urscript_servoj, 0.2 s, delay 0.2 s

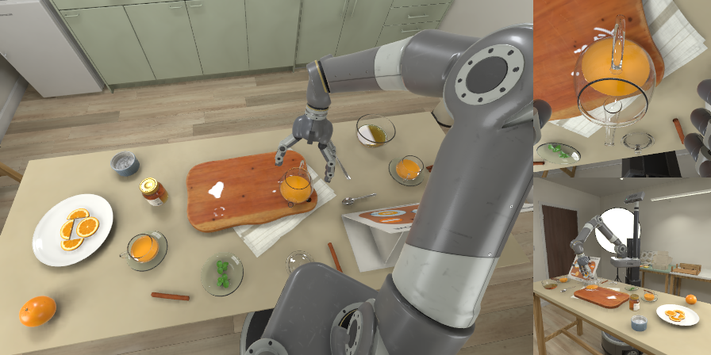R joints -7 39 35 99 -37 78 101, 441 287 157, -32 -8 -94, 24 -97 0, 136, tips 0 -81 176, 30 79 178, 0 79 178, -30 78 178. Torso joints 894. Base. Head 28 60. Camera -2 188 827, 45 24 -86, 47 -88 0
servoj([-0.1192, 0.6816, 0.6150, 1.7336, -0.6387, 1.3617, 1.7605])
rq_move(27)
set_thumb([0.000, -0.081, 0.176])
set_index([0.030, 0.079, 0.178])
set_middle([0.000, 0.079, 0.178])
set_ring([-0.030, 0.078, 0.178])
set_torso([0.894])
set_base([0.000, 0.000, 0.0000])
set_head([0.4864, 1.0408])

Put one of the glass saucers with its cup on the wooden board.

servoj([-0.1316, 0.7706, 0.5899, 1.5011, -0.8927, 1.5207, 1.2105])
set_thumb([0.000, -0.082, 0.176])
set_index([0.030, 0.078, 0.178])
set_middle([0.000, 0.078, 0.178])
set_base([0.000, 0.000, -0.0003])
set_head([0.4834, 1.0398])
